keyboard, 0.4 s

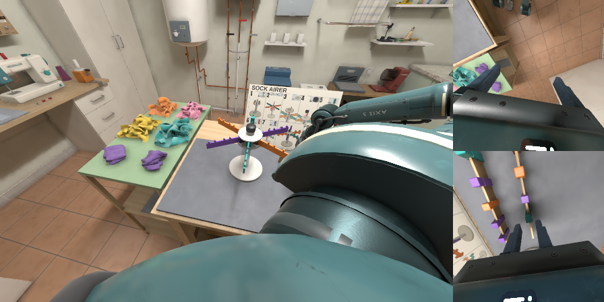R 289 443 386, 0 100 0, -17 0 -99, 29. L -409 38 31, 0 100 0, -74 0 -67, 110. Base. Head -42 44. Camera 545, 0 69 72, 100 0 0

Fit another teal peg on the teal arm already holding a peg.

R> d1 f8 e1
